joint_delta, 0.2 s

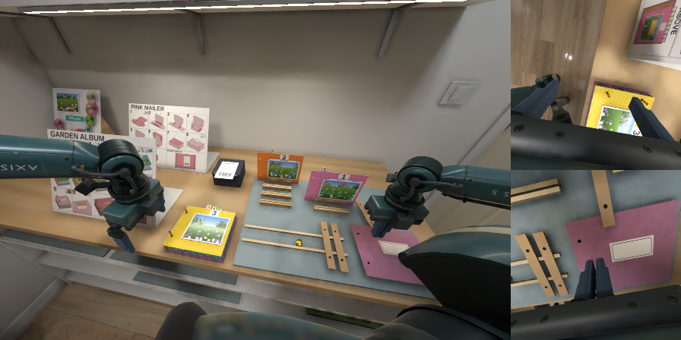R joints 63 108 -81 128 -94 73 -132, 252 -447 82, -1 -1 -100, -45 -89 2, 4. L joints 119 26 -127 106 -78 69 129, 449 144 134, 9 15 -98, 86 -51 0, 108. Torso joints 369. Base. Camera 111 -29 511, 75 -27 -61, -34 -94 0

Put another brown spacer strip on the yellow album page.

R496472505439508501462524 L500499500499500500500500
